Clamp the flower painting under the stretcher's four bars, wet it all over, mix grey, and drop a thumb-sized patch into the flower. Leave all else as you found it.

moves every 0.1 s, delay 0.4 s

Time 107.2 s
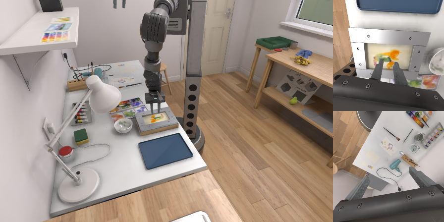C535 R414555651484599495467490406110e462460701 L483674487500600500401500484028e488547457

L497526501500497500500
L497528501e481524507
L498519499e486517506
L498513499e491511504
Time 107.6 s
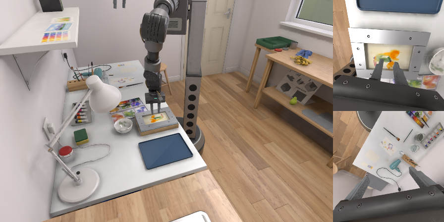C535 R415555651484599496467490406110e462460701 L483674487500600500401500484028e488547457

L501510500
L503506501499502500500
L505501501499503500500
L504497500500503500500
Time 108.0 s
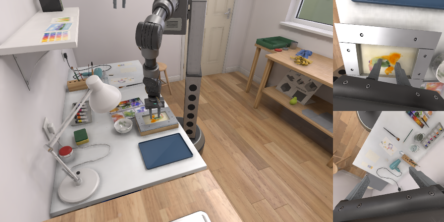C535 R414555651484599496467490406110e462460701 L482684487500600501402500481036e482555459

L502491499
L500482499
L500475500
L499475501
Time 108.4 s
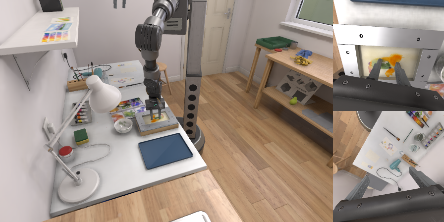C535 R415555652484599495467490406110e462460701 L483685487500600500401500484036e481558460

L499480501
L500489501
hold
hold
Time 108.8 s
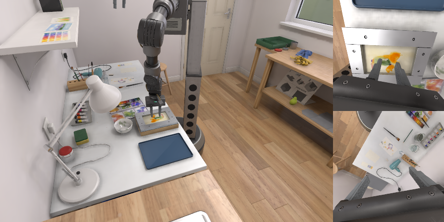C535 R414555651484599496467491406110e462460701 L483678487500600500401500485036e484552458

hold
L500500500
hold
L500500500500499500500
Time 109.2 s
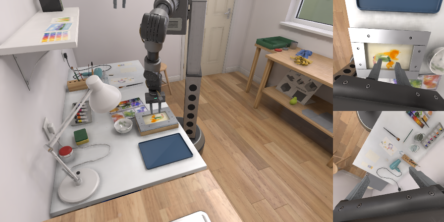C535 R414555651484599496467490406110e462460701 L483674487500600500401500485036e487547457

hold
hold
L487499508500491499500
L473498516500482499500
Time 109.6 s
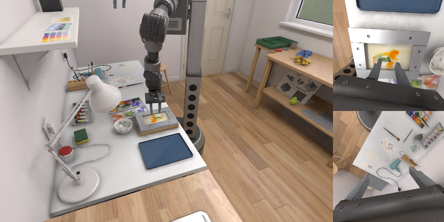C535 R415555651484599495467490406110e462460701 L483674487500600500401500485036e487548457

L460497523500474498500
L456497524500470498500
L453497526500468498500
L454498525500468497500
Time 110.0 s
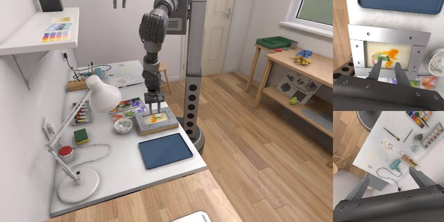C535 R415555651484599496467490406110e462460701 L480674489500600500403500477036e487548457

L455497526500468497500
L454497525499468497500e462514516
L454497526499468497500e460511518
L454497526499469497500
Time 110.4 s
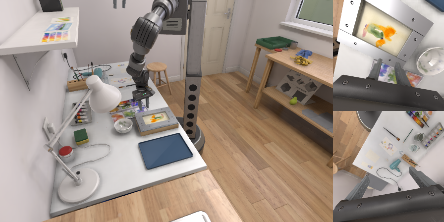C535 R414555651484599496467490406110e462460701 L461673500503600501423503436036e475555461

L455497526499469497500
L455497526498468497500
L454497526498468497500
L455497526498468497500
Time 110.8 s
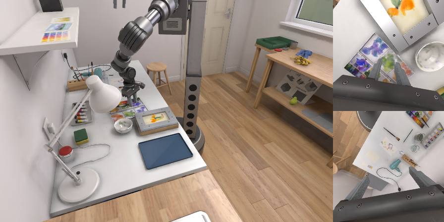C535 R414555651484599496467490406110e462460701 L443671510506600503457505410036e460560468

L455497526498469497500
L457497525498470497500
L465498520498476498500e474504525
L475498514498482499500
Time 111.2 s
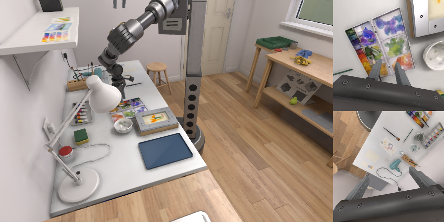C535 R414555651484599496467490406110e462460701 L427670519509600504494504400036e450563475

L487499507
L496500503500497500500
hold
L500499500500500500500
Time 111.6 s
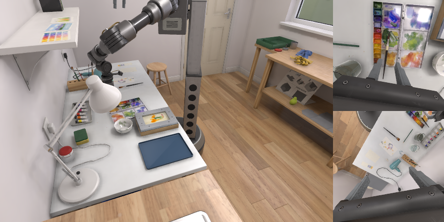C535 R414555651484599496467490406110e462460701 L412670527511599505531501405036e438566486

hold
L500500500
hold
hold
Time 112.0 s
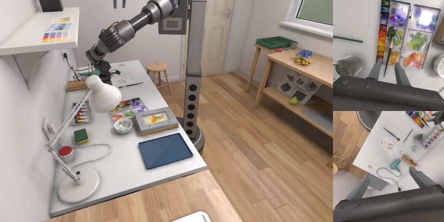C535 R415555651484599496467490406110e462460701 L410669529511599505536501407036e435567488

hold
L500515499501500497478
L499530498502500494500
L499541498503500493500
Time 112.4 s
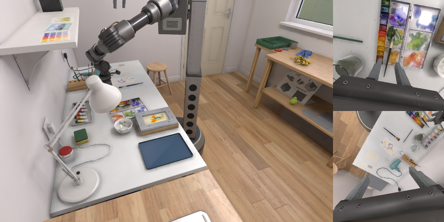C535 R414555651484599495467490406110e462460701 L409669529511599504536500407036e435567488

L498540498502500494500
L499533498501500496500
L500523499501500498500
L501515500
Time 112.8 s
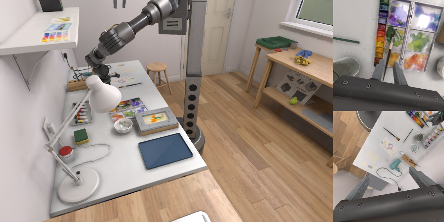C535 R415555651484599495467490406110e462460701 L409677528516598506536500407019e434570491

L501512500
L500507500
hold
L499500500
